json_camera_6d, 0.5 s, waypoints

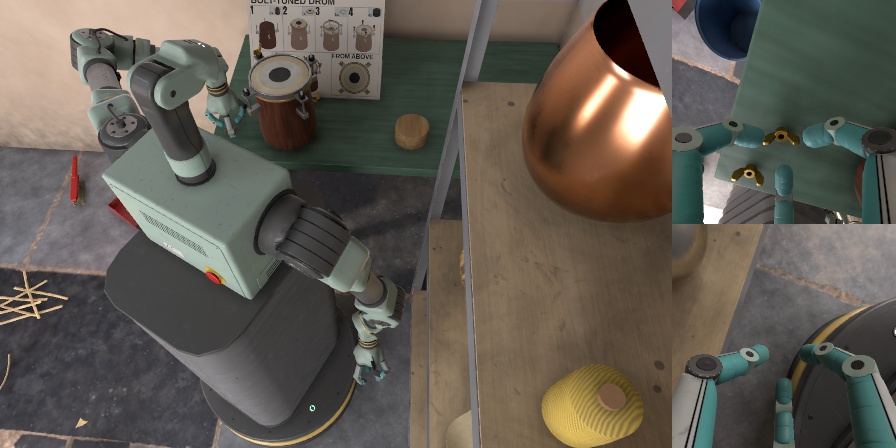R 108 479 1472, 7 83 55, -94 -12 31, 36, tips 0 -26 146, 22 13 147, -22 13 147. L -327 -302 1448, 4 53 85, 69 -63 36, 41, tips 0 28 133, 25 -14 132, -25 -14 133. Base. Camera 1839, -4 -53 -85
{"right": {"position": [0.108, 0.479, 1.472], "rotation": [-0.323, 0.539, -0.778, -0.944, -0.122, 0.307], "gripper": 0.036, "thumb": [0.000, -0.026, 0.146], "index": [0.022, 0.013, 0.147], "middle": [-0.022, 0.013, 0.147]}, "left": {"position": [-0.327, -0.302, 1.448], "rotation": [-0.722, -0.571, 0.391, 0.691, -0.629, 0.356], "gripper": 0.041, "thumb": [0.000, 0.028, 0.133], "index": [0.025, -0.014, 0.132], "middle": [-0.025, -0.014, 0.133]}, "base": [0.000, 0.000, 0.000]}

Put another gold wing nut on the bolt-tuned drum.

{"right": {"position": [0.108, 0.479, 1.472], "rotation": [-0.322, 0.540, -0.777, -0.944, -0.122, 0.306], "gripper": 0.036, "thumb": [0.000, -0.026, 0.147], "index": [0.023, 0.013, 0.147], "middle": [-0.022, 0.013, 0.147]}, "left": {"position": [-0.329, -0.286, 1.468], "rotation": [-0.721, -0.572, 0.391, 0.691, -0.628, 0.357], "gripper": 0.018, "thumb": [0.000, 0.018, 0.133], "index": [0.013, -0.008, 0.133], "middle": [-0.012, -0.007, 0.133]}, "base": [0.000, 0.000, 0.000]}
